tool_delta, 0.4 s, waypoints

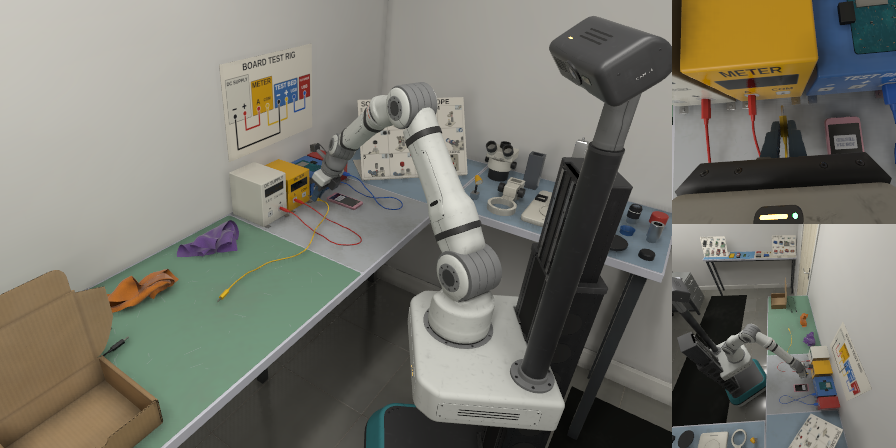R -50 751 1433, -36 89 26, 58 0 81, 10. Base. Camera 800, 1 51 86, 100 -2 0

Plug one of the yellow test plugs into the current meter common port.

R509502508500500500490 B500500500
